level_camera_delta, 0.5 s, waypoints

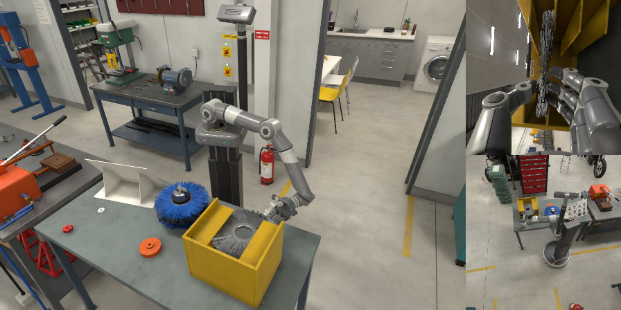R 112 1021 994, -80 -6 -60, -5 100 -4, 16, tips 0 -20 176, 30 19 178, 0 19 177, -30 19 178. Base. Camera 1192, -2 55 84, 100 4 0

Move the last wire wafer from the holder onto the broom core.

R508499491503507495485t500524489i500487495m500488496r500488496 B500500500
